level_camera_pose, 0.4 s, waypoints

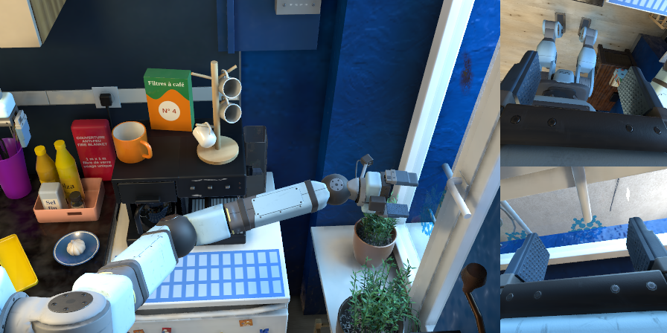R 386 850 869, 99 0 -11, 0 -100 1, 94. L -536 682 866, 0 100 0, 100 0 6, 94. Camera 2120, 1 66 75, 100 -1 0
R596713467599500489500400501094 L366671466500600500600500506094

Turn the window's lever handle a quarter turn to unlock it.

done
